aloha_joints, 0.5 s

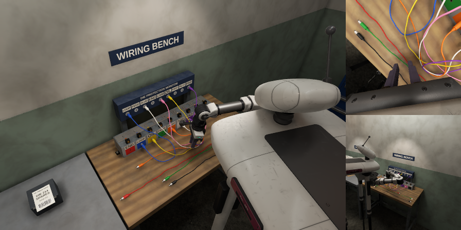R joints 53 100 -81 140 -78 78 5, 532 136 980, 2 17 -99, 99 -11 0, 24. Torso joints 656. Base. Camera -212 439 1872, 73 -19 -65, -26 -97 -1
[0.922, 1.751, -1.416, 2.452, -1.354, 1.357, 0.081, 0.22, 0.656, 0.000, 0.000, 0.000]

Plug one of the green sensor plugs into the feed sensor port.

[0.430, 1.733, -1.530, 2.416, -1.422, 1.299, -0.012, 0.22, 0.656, 0.000, 0.000, 0.000]
